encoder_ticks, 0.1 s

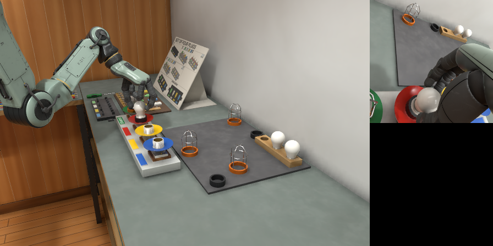R joints -57 11 108 -38 -107 65, 435 329 127, 0 0 -100, 92 -40 0, 46, tips 18 24 148, 31 88 150, 8 89 150, -13 50 67. Torso joints 704. Base. Camera 419 -762 512, 15 91 -39, 98 -17 -3
1400,2168,3280,1611,829,2788,46,18,24,148,31,88,150,8,89,150,-13,50,67,704,0,0,2048

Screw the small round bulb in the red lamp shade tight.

1418,2134,3327,1656,896,2672,48,19,23,148,31,89,150,8,89,150,-13,49,74,704,0,0,2048
